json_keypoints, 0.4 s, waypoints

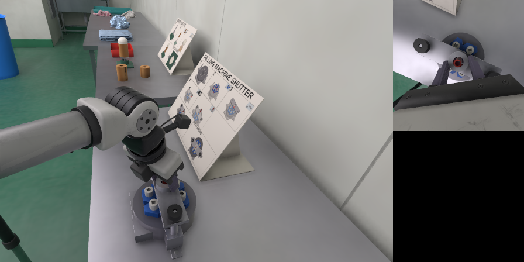R 749 154 118, 14 31 -94, 91 -41 0, 45. Base. Camera 858 -194 503, -11 82 -56, 98 19 8
{"arm": {"points": [732.5, 116.2, 230.5, 719.3, 167.0, 117.8, 778.5, 140.6, 117.6]}, "base": [0.0, 0.0, 0.000]}

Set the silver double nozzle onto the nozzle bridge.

{"arm": {"points": [732.8, 116.2, 229.5, 712.4, 170.0, 116.9, 785.3, 137.5, 116.5]}, "base": [-0.1, 0.1, 0.000]}
